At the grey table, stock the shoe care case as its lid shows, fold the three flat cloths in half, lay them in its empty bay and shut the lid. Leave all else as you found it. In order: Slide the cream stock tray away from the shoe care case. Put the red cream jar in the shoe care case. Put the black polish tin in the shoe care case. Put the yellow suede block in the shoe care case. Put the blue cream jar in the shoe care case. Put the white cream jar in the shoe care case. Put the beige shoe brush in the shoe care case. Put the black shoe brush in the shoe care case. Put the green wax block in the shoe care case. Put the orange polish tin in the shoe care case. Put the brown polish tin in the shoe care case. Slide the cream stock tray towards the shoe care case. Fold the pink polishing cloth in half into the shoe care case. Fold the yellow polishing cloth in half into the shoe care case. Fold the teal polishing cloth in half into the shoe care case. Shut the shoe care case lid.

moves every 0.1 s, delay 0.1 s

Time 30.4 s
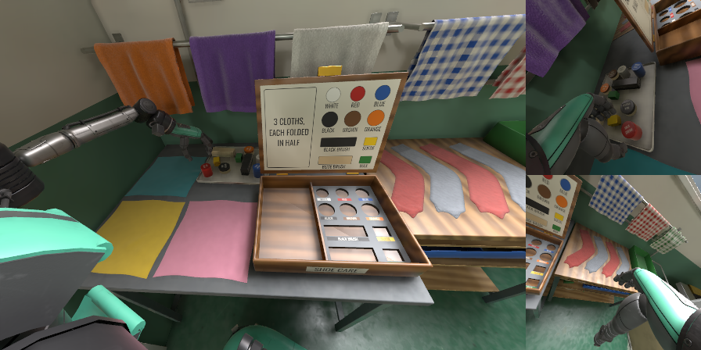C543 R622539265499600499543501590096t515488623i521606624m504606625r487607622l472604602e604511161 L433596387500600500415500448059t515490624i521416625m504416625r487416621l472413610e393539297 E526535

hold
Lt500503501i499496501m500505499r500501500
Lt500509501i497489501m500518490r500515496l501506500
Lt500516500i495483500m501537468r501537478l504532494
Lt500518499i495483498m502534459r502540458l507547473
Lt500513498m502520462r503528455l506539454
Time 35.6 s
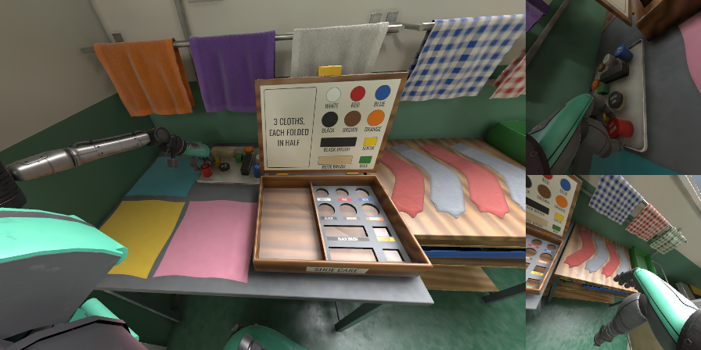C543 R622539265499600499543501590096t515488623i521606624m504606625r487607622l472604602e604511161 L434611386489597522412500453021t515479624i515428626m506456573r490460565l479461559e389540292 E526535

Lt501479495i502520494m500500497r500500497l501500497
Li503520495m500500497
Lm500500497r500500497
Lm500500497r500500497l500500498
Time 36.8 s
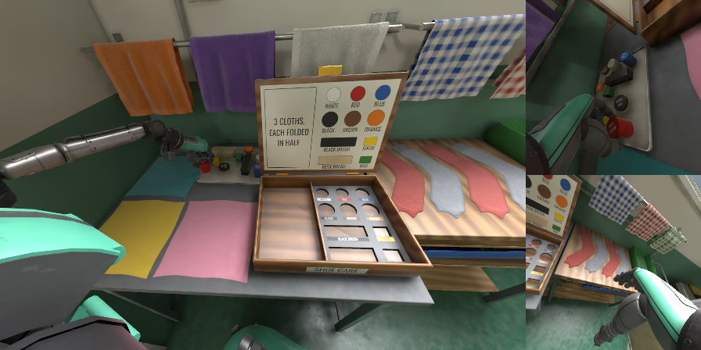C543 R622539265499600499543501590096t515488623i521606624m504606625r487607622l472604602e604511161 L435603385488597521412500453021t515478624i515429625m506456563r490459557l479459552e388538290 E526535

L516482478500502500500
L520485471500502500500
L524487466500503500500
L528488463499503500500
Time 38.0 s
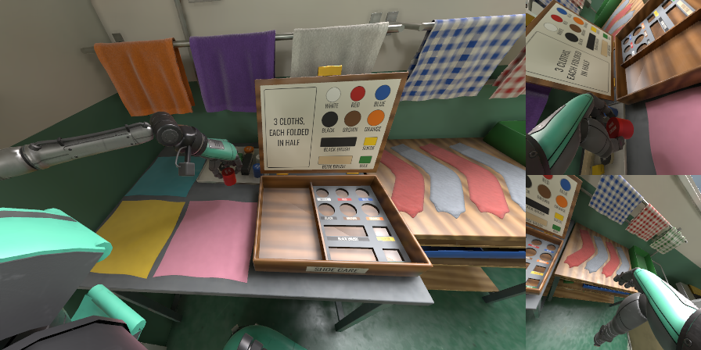C543 R622538265499600499543501590096t515488623i521606624m504606625r487607622l472604602e604511161 L469589351491597522407500463021t515478624i515429625m506455563r490458556l478458551e384534283 E526535

L539499490500504499500
L540499490500504499500
L540500490500503500500
L541500491500503500500
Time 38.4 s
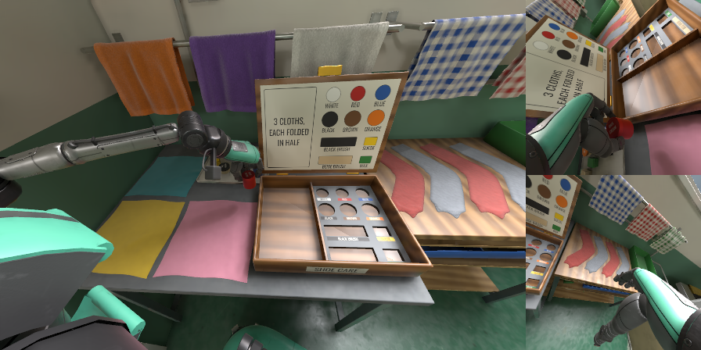C543 R622538265499600499543501590096t515488623i521606624m504606625r487607622l472604602e604511161 L485589346492597523405500468021t515478624i515429625m506455563r490458556l478458551e390538294 E526535

L542500493500504500500e529508529
L542499494500504500500
L541499495501504500500
L541500496500503500500
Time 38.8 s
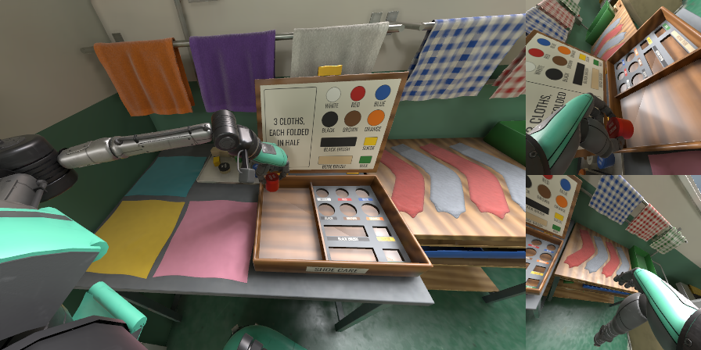C543 R622538265499600499543501590096t515488623i521606624m504606625r487607622l472604602e604511161 L503589343493597523404499473021t515478624i515429625m506455563r490458556l478458551e402542306 E526535

L541500497500503499500
L542500499500503499500
L542501501501503500500
L542502503501503500500e541502516
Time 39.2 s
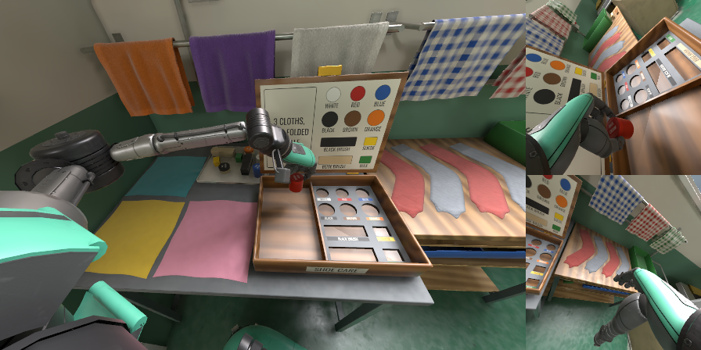C543 R622538265499600499543501590096t515488623i521606624m504606625r487607622l472604602e604511161 L521590342494597523403500477021t515478624i515429625m506455563r490458556l478458551e417545315 E526535

L542503503500503499500
L542504504500503499500
L540505505500503499500
L537506507501503499500
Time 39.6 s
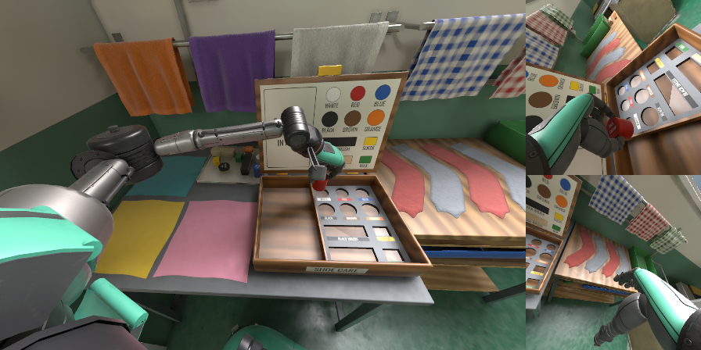C543 R622538265499600499543501590096t515488623i521606624m504606625r487607622l472604602e604511161 L539591344495597523402499481021t515478624i515429625m506455563r490458556l478458551e434547321 E526535

L534508508501503500500
L531514509
L527518510500501499500
L520519509t503480495r500499500
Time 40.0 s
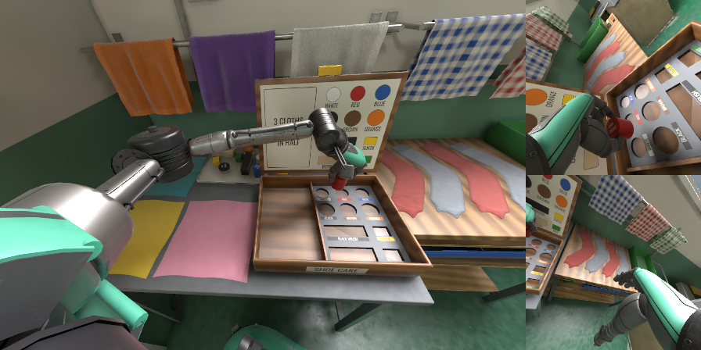C543 R622538265499600499543501590096t515488623i521606624m504606625r487607622l472604602e604510161 L554595347495597523401499485021t515478624i515429625m506455563r490458556l478458551e449549322 E526535

L512515507
L504508504
hold
hold
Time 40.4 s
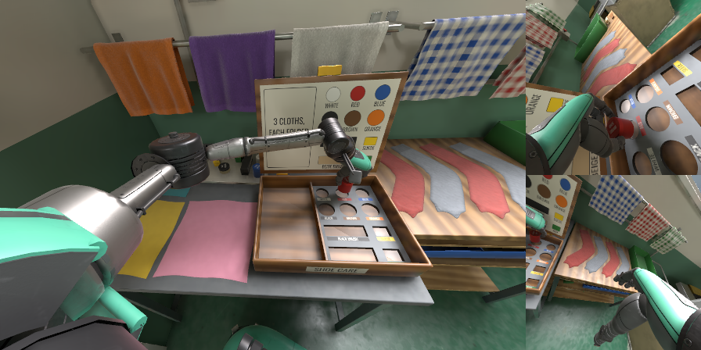C543 R622539265499600499543501590096t515488623i521606624m504606625r487607622l472604602e604511161 L560602350496597523401500486021t516478624i515429625m506455563r490457556l478458551e456552321 E526535

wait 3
L500499500
hold
Lt500479495
L500499500
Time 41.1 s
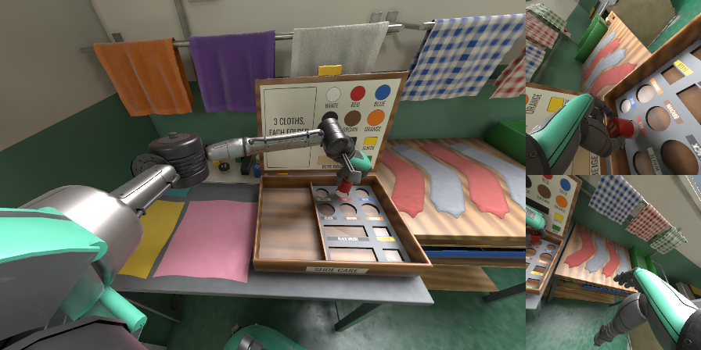C543 R622538265499600499543501590096t515488623i521606624m504606625r487607622l472604602e604511161 L560601350497597524401500486021t516478624i515429625m506455563r490457556l478458551e455552321 E526535

hold
hold
L500501501
L501503501
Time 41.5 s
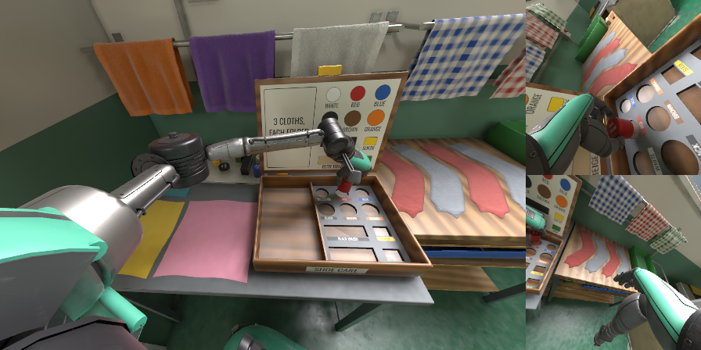C543 R622538265499600499543501590096t515488623i521606624m504606625r487607622l472604602e604511161 L560601350497597524401500486021t515478624i515429625m506455563r490457556l478458551e455552321 E526535

L501505501
L501505502
L501505502
L501505501
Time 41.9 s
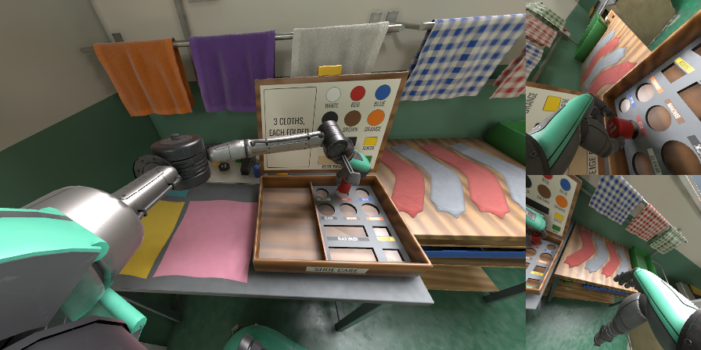C543 R622538265499600499543501590096t515488623i521606624m504606625r487607622l472604602e604511161 L560604351496597524401500486021t515478624i515429625m506455563r490457556l478458551e456553321 E526535

L500505501e501498500
L500505501
L500504501
L500506500
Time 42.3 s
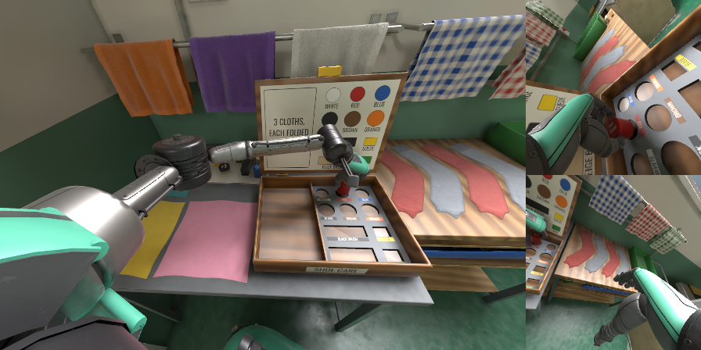C543 R623539265499600499543501590096t515488623i521606624m504606625r487607622l472604602e604511161 L561606352497597524401500486021t515478624i515429625m506455563r490457556l478458551e457553321 E526535

L500505500
L499505500
L499505499
L500506500
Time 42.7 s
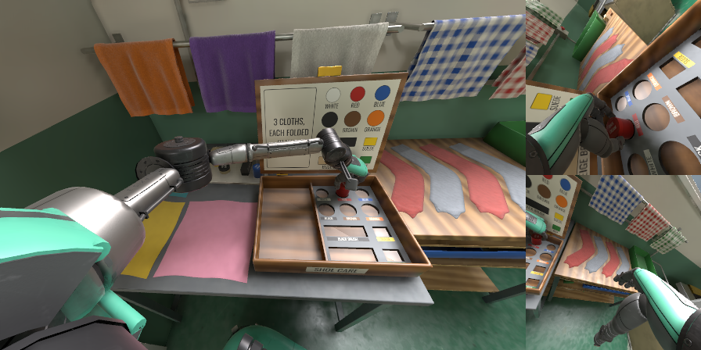C543 R622539265499600499543501590096t515488623i521606624m504606625r487607622l472604602e604511161 L561609352497597524401500486021t515478624i515429625m506455563r490457556l478458551e457554320 E526535

L500505500
L500505500
L500504499
L500499500
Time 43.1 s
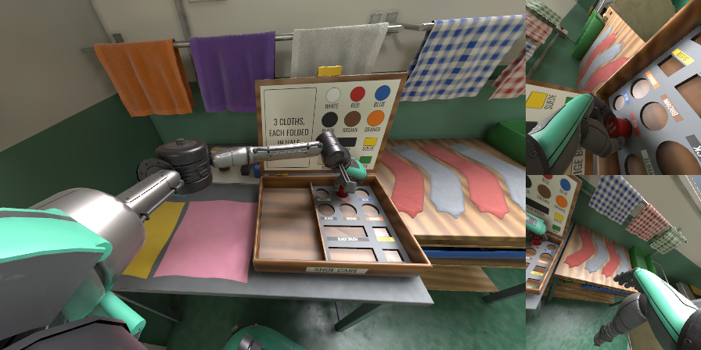C543 R623539265499600499543501590096t515488623i521606624m504606625r487607622l472604602e604511161 L561611352497597524401500486021t515478624i515429625m506455563r490457556l478458551e457555320 E526535

hold
L500500500
hold
hold
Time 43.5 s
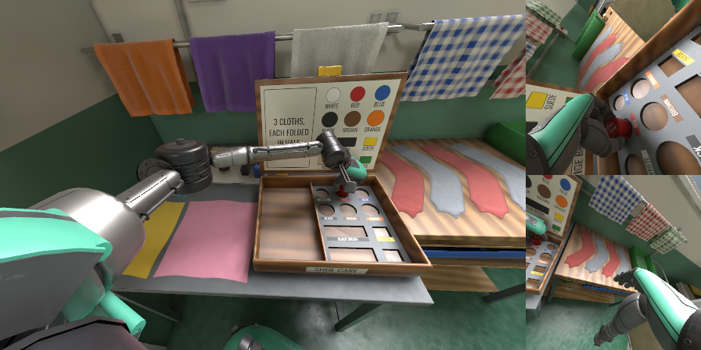C543 R622539265499600499543501590096t515488623i521606624m504606625r487607622l472604602e604511161 L561610352497597524401500486021t515478624i515429625m506455563r490457556l478458551e457555320 E526535

hold
Lt502482496i502519495
Lt501492498i501508498
Lt500501500i500499500
hold
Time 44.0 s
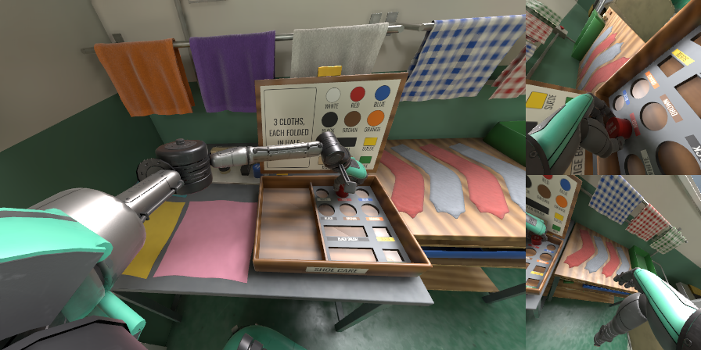C543 R622539265499600499543501590096t515488623i521606624m504606625r487607622l472604602e604511161 L561611352497597524401500486022t515479624i515428625m506455563r490457556l478458551e457555320 E526535

Lt500501500i500498500
Lt500502500i500498500
Lt500504500i500496500
Lt500506500i500494500m500501505r500500503l500502504
Lm500502507r500501504l500501503
Lm500502508r500502507l501502506
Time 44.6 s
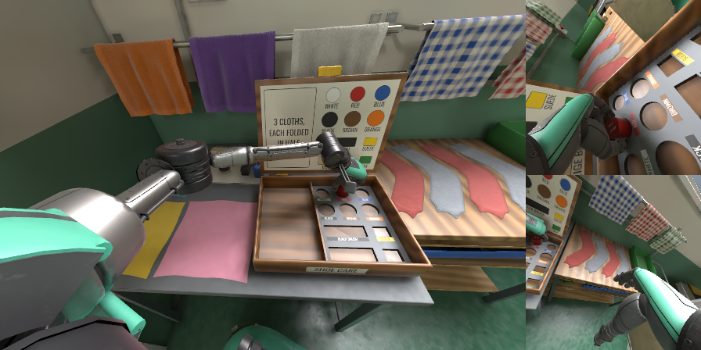C543 R622539265499600499543501590096t515488623i521606624m504606625r487607622l472604602e604511161 L561611352497597524401500486030t515484624i515422625m506456565r490458558l478459553e457555320 E526535

Lt500501500m500500506r500501504
Lm500499504r499499503l500500503
Lm500499503r500500502l500500502
Lr500500502l500500502
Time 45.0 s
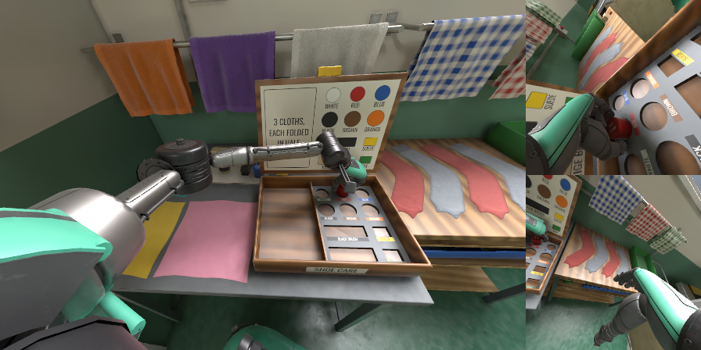C543 R622539265499600499543501590096t515488623i521606624m504606625r487607622l472604602e604511161 L561611352497597524401500486033t515486624i515420625m506457573r490458563l479460557e457555320 E526535

hold
Lr500501501
L499495500r500501501
L499489500
L499483499r500500501
L499479498
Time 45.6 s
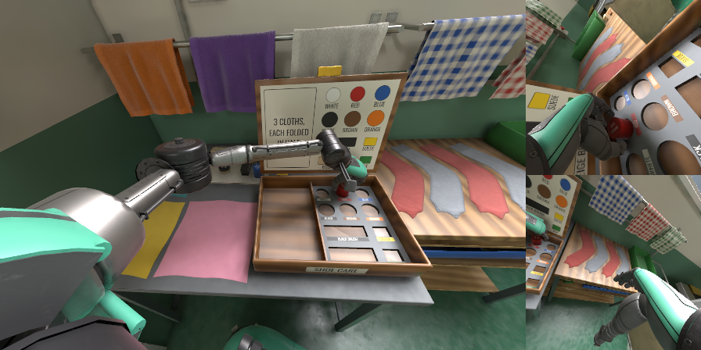C543 R622539265499600499543501590096t515488623i521606624m504606625r487607622l472604602e604511161 L561608352497597524401500486033t515486624i515420625m506456574r490460565l479461559e457555320 E526535

L496480496500498500500
L492484495499497500500t500501500i500499500
L482487492499496500500
L472489490498495500500
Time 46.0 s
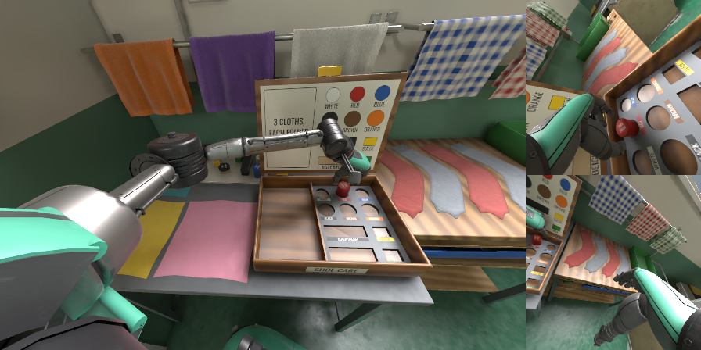C543 R622539265499600499543501590096t515488623i521606624m504606625r487607622l472604602e604511161 L559601350496597523401500483033t515486624i515420625m506456574r490460566l479461559e454552321 E526535

L462490488498495500500i500499500
L455491487498495500500t500501500
L450492487498495499500i500499500e451493494
L448494489498495500500e449491490
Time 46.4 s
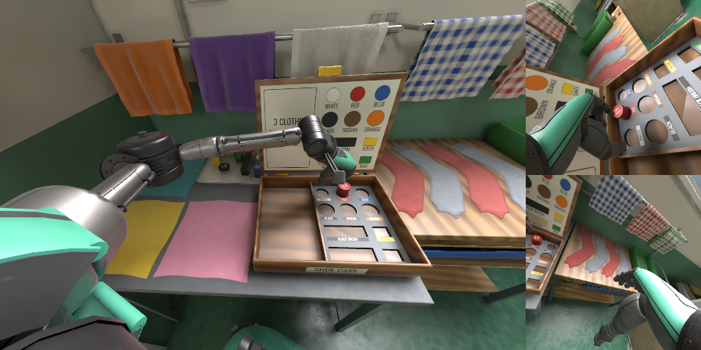C543 R623539265499600499543501590096t515488623i521606624m504606625r487607622l472604602e604511161 L544596345495598521403500476034t515487624i515419625m506456574r490460566l479461559e439551321 E526535

L450496493498495500500t500502500i500499500
L453497496498495500500t500501500
L455500500498496500500t500502500i500499500
L457500503498496500500t501501500i500499500
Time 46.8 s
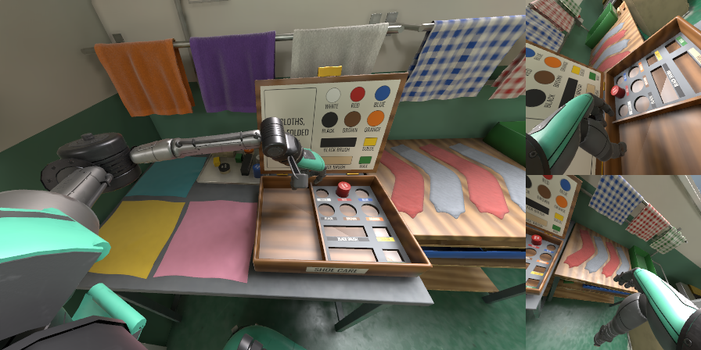C543 R623539265499600499543501590096t515488623i521606624m504606625r487607622l472604602e604511161 L523594342495598519405501469036t514488624i515418625m506456574r490460566l479461559e419548316 E526535

L457500507498496500500i500499500
L456500508498496500500i500499500
L455500509499496500500t500501500i500499500
L455499510499496500500
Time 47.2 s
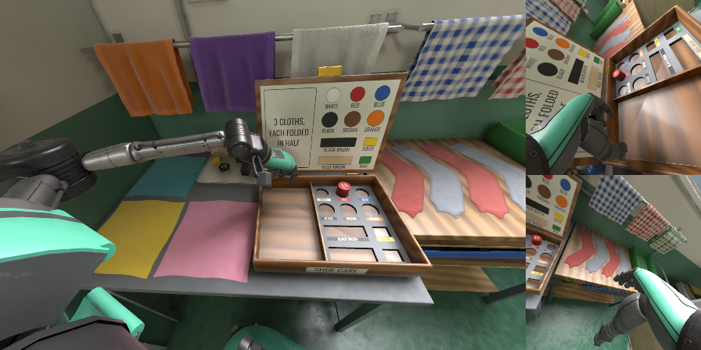C543 R623539265499600499543501590096t515488623i521606624m504606625r487607622l472604602e604511161 L504594344495599516407501464037t515489624i515417625m506456574r490460566l479461559e403544306 E526535

L456500512498495500500i500499500
L458500513498495500500t500501500
L459500513499496500500t500501500i500499500
L461499514499496500500
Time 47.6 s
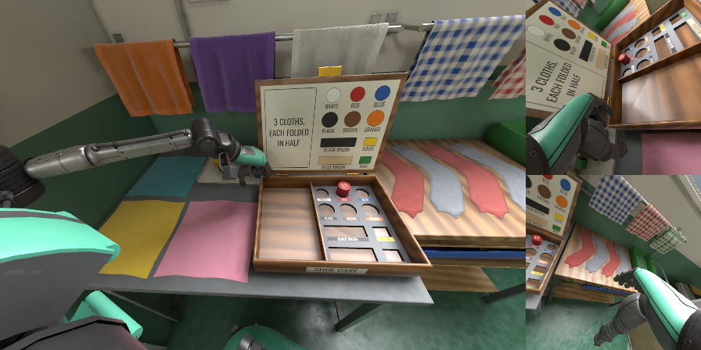C543 R623539265499600499543501590096t515488623i521606624m504606625r487607622l472604602e604511161 L486594348494599514410501457038t515490624i515416625m506456574r490460566l479461559e391540295 E526535

L464499515499496499500t500501500i500499500
L467500516499496499500t500501500i500499500
L470501519498496500500
L473502522498496500500
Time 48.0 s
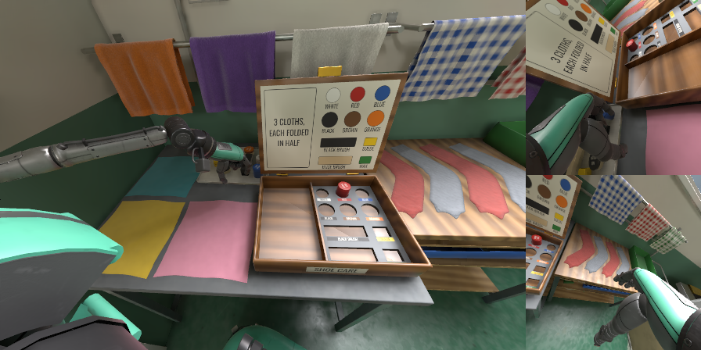C543 R623539265499600499543501590096t515488623i521606624m504606625r487607622l472604602e604511161 L470594355495599512412501452040t515491624i515416625m506456574r490460566l479461559e386536287 E526535

L474504530499496500500
L475507538499496500500
L477510543499496500500
L480512545499496500500
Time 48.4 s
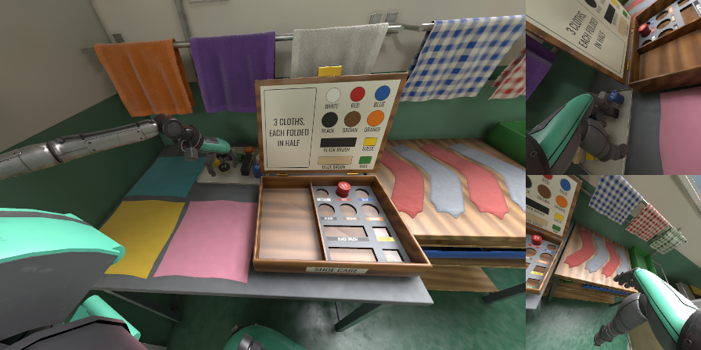C543 R623539265499600499543501590096t515488623i521606624m504606625r487607622l472604602e604511161 L459596367494599509415500447040t515491624i515415625m506456574r490460566l479461559e386536289 E526535

L483514543500496500500
L486515538500496500500e517509521
L491516529500497500500e515506517
L496516519500498500500
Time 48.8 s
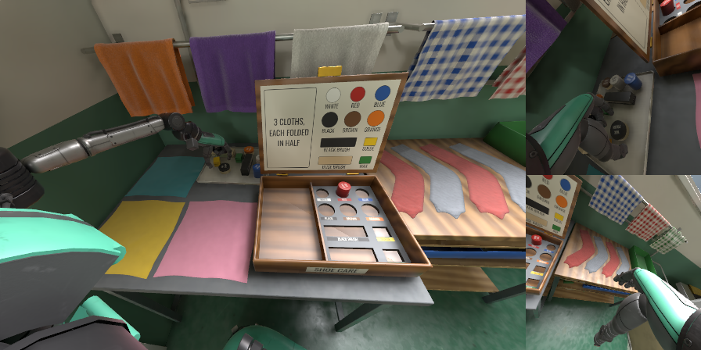C543 R623539265499600499543501590096t515488623i521606624m504606625r487607622l472604602e604511161 L451602384494600507418499442040t515491624i515415625m506456574r490460566l479461559e393541297 E526535

L499520511500498500500
L501522507
L502521504
L502517501
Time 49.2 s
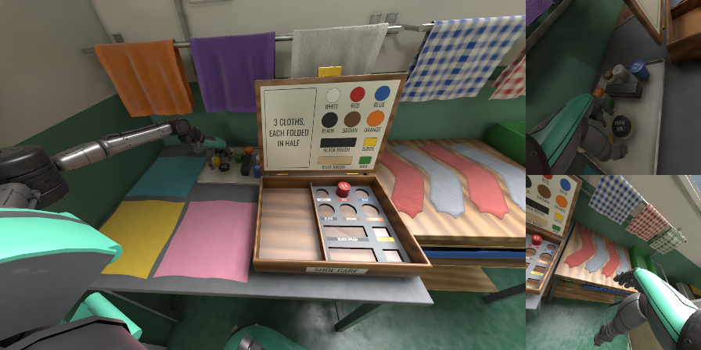C543 R623539265499600499543501590096t515488623i521606624m504606625r487607622l472604602e604511161 L450610391494600507420499440040t515491624i515415625m506456574r490460566l479461559e398544302 E526535

L501510500
L501503500
hold
hold
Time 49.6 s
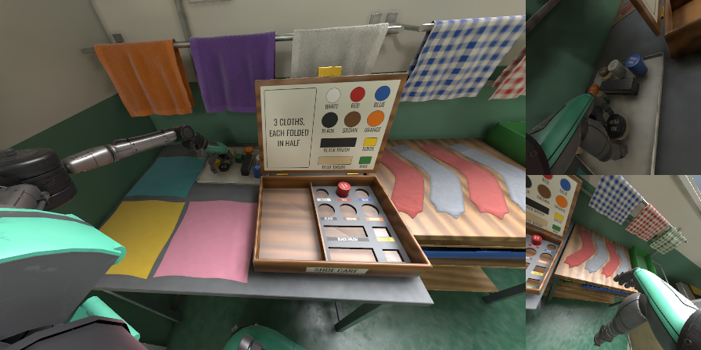C543 R623539265499600499543501590096t515488623i521606624m504606625r487607622l472604602e604511161 L451615391494600507420500440040t515491624i515415625m506456574r490460566l479461559e399546303 E526535

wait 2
L500500501t500499500i501502500
L501501501t500494500i501506500m500500499r500500499
L502501501t500498500i500502500m499500500r500501500
L502501501t500495500i500505500m500500499r499500500
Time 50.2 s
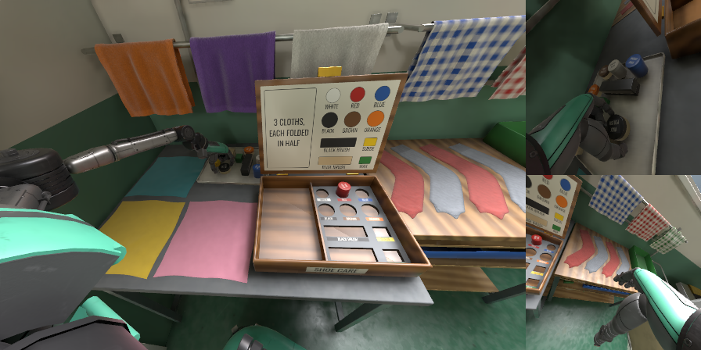C543 R623539265499600499543501590096t515488623i521606624m504606625r487607622l472604602e604511161 L451615392494600507420500440036t515489624i516419625m506456574r490460566l479461559e399546303 E526535

Lt500501500i500499500m500500501
Li500499500
Lt500499500i500502500
L500500500t500496500i500505500r501500500
Lt500495500
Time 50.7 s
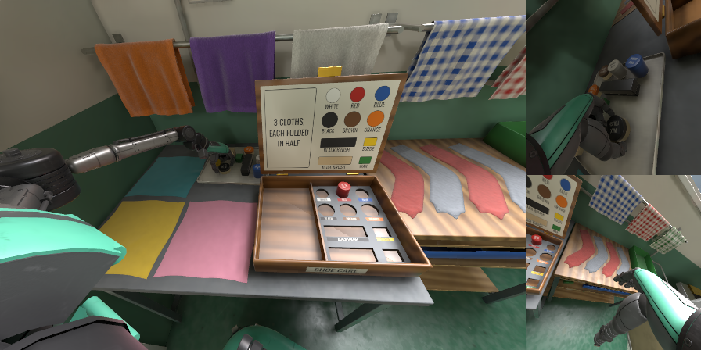C543 R623539265499600499543501590096t515488623i521606624m504606625r487607622l472604602e604511161 L451616392494600507420500440034t515488624i515420625m506456575r489460566l479461559e400546303 E526535

Lt500495500i500505500
Lt500496500i500505500
Lt500499500i500501500
Lt500492499i500508499m500500498r500500499l500500499
Lt501484497i502515497m500500497r500500497l500500497
Lt501480496i502520496m500500497l501500497
Lm500500497r500500497
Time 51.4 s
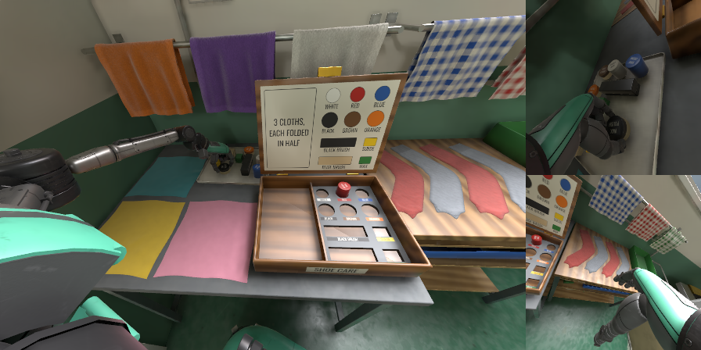C543 R623539265499600499543501590096t515488623i521606624m504606625r487607622l472604602e604511161 L451616392494600507420500440027t515483624i515425625m506456572r491460564l478461557e400546303 E526535

Lt501479496i502521495m500500497r500500497l501499498
Lm500500497l500500498
Lm500500497r500500497l500500498
Lm500500497r499500497l500500498
hold
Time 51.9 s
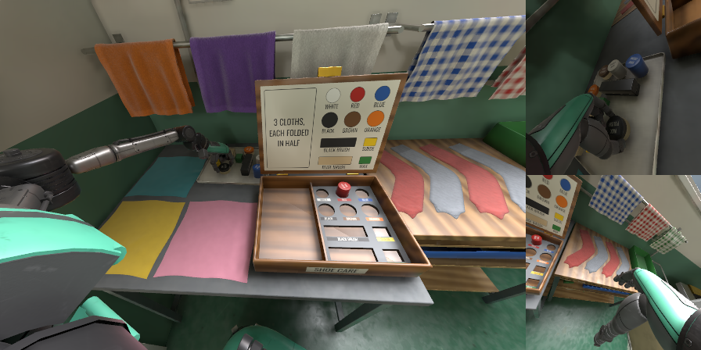C543 R623539265499600499543501590096t515488623i521606624m504606625r487607622l472604602e604511161 L451616392494600507420500440026t515482624i515426625m506456568r491460561l479460555e400546303 E526535

L500499500m500500497r500499497l500499498
L500494500
L500487499
L500480498m500499498r499499499l500499499
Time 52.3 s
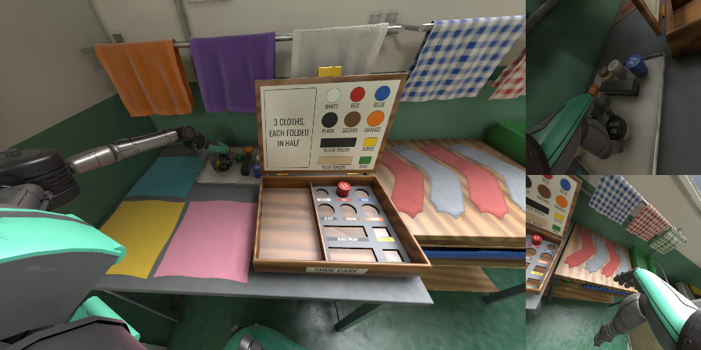C543 R623539265499600499543501590096t515488623i521606624m504606625r487607622l472604602e604511161 L451615392494600507420500440026t515482624i515426625m506456565r490459557l479459552e399546303 E526535

L500476497
L501477494
L502482490500499500500r500498499
L505484482500498500500
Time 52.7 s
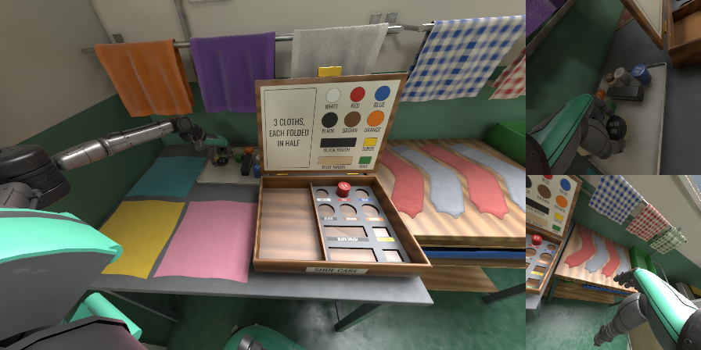C543 R623539265499600499543501590096t515488623i521606624m504606625r487607622l472604602e604511161 L452606390494600507420500440027t515482624i515426625m506455563r490458556l478458551e397543301 E526535

L509485472500497500500
L513487462500497500500
L516489455499497500500
L519490452499497500500
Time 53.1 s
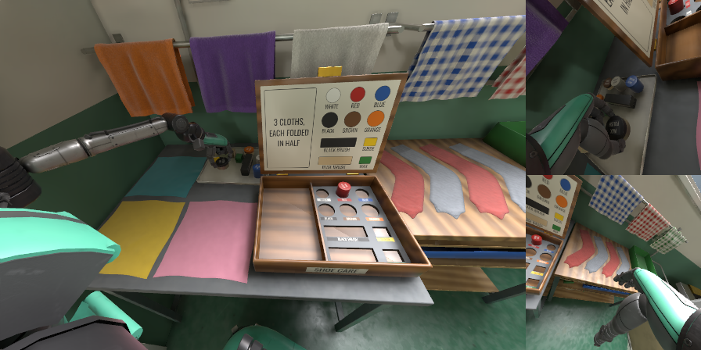C543 R623539265499600499543501590096t515488623i521606624m504606625r487607622l472604602e604511161 L455600379494600508422500437027t515482624i515426625m506455563r490457556l478458551e391539294 E526535

L522491453499497500500
L524493458499497499500
L525496465499497499500
L527498474499497500500
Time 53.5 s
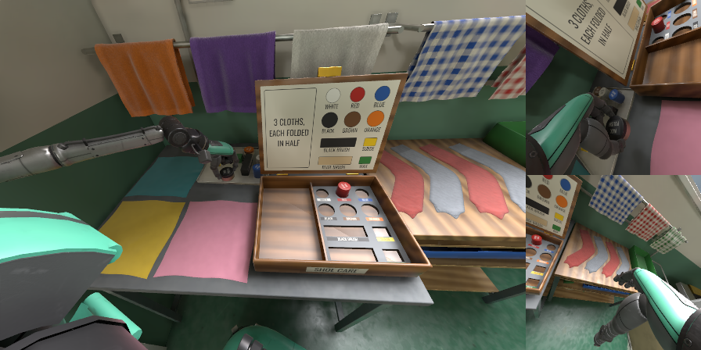C543 R623539265499600499543501590096t515488623i521606624m504606625r487607622l472604602e604511161 L464596360494600507425500434027t515482624i515426625m506455563r490457556l478458551e386536287 E526535

L529499481499496500500
L533500486500495500500
L537500487500495500500
L540499488500496500500e523510528
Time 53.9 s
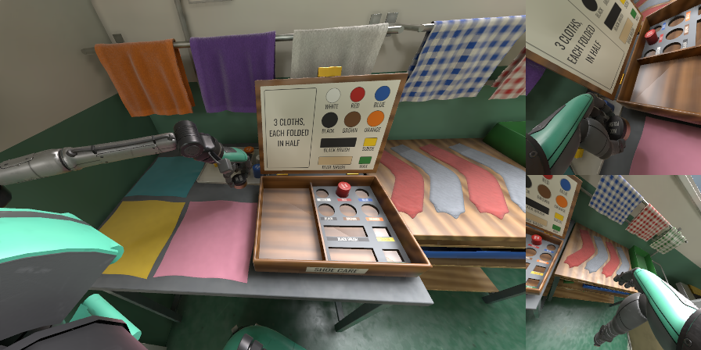C543 R623539265499600499543501590096t515488623i521606624m504606625r487607622l472604602e604511161 L477596351494600506429500429027t515482624i515426625m506455563r490457556l478458551e388538291 E526535

L542499489500496500500
L544499491500495500500
L544500490500495500500
L544500490500495500500
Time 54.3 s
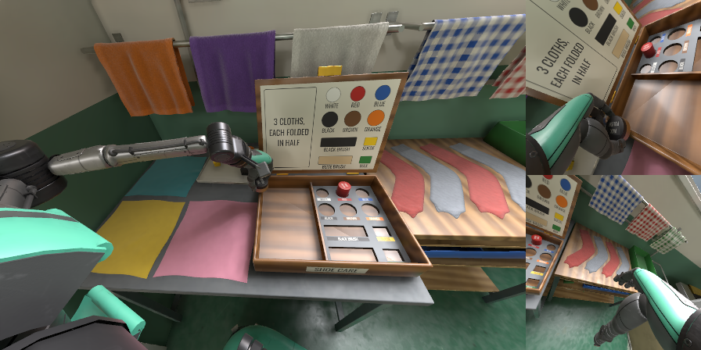C543 R622539265499600499543501590096t515488623i521606624m504606625r487607622l472604602e604511161 L494596346493600506434500425027t515482624i515426625m506455563r490457556l478458551e399542303 E526535

L543500489500496500500
L543500488500495500500
L544501487500494500500e546509521
L546503487500494500500e549508518
